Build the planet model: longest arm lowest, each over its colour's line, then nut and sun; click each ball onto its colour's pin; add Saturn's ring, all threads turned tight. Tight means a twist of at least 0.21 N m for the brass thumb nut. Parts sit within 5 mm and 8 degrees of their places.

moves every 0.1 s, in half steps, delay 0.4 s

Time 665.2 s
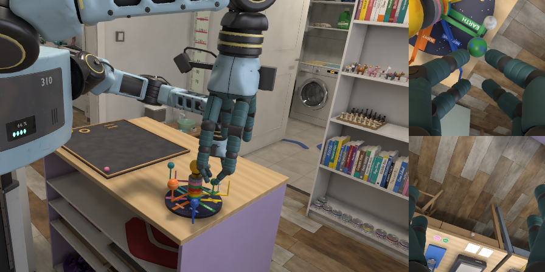C520 R508541364500600500532500595112t519434631i519566631m481566631r481434631e434503352 L517615479500600500597500474011t518514631i519486631m481487631r481512631e460563531

Lt500496500i500504500r500497500
L499504499i500504500m500504500
L499514499t500495498i500506498m500507497r500492497
L496524499t500490495i500513493m500514493r500485492
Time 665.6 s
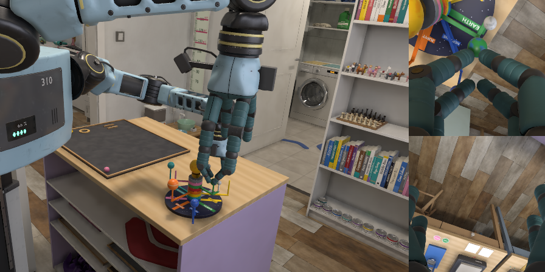C520 R508541364500600500532500595112t519434631i519566631m481566631r481434631e434503352 L516615479500600500597500474001t518508631i519491631m481491631r481507631e460563531

L496528499t500496498i500505497m500506497r500493497
L494532500t500494497i500509496m500509496r500490495
Lr500490496
Lt500493498
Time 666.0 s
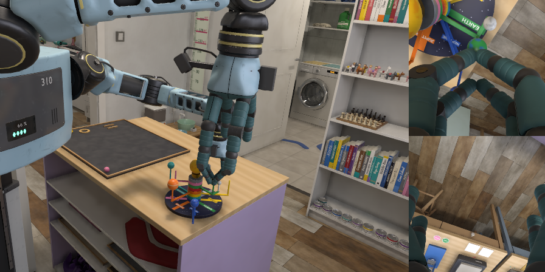C520 R508541363500600500532500595112t519434631i519566631m481566631r481434631e434503352 L517616479501600500597499474000t518505631i519492631m481493631r481506632e460564531

hold
hold
hold
L496510501
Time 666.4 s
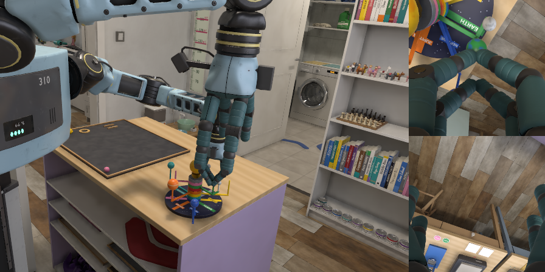C520 R507541363500600500532500595112t519434631i519566631m481566631r481434631e434504352 L517617478502600501597498474000t519506630i519493630m481493631r481505631e460564530

L496494501m500509496
L496492501t500499499i500503498m500504497r500497497
L494492503t500508500i500494500m500494499r500507499
Lt500515501i500487501m500487500r500515500
Lr500514500
